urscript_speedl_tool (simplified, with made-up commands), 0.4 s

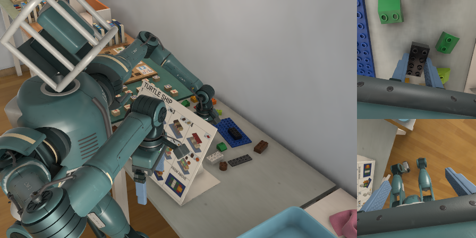R -59 683 717, 0 100 0, -30 0 -95, 110. L 114 1012 1335, 1 100 0, -95 1 -31, 31. Base. Camera 1795, 1 57 82, 100 -1 0

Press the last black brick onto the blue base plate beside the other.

right: speedl(in_tool([0.000, 0.000, 0.000, 0.00, 0.00, 0.00]), a=5)
right: rq_move(0)
left: speedl(in_tool([-0.056, -0.143, -0.108, -0.02, -0.01, -0.08]), a=5)
left: rq_move(214)
set_base([0.000, 0.000, 0.000])
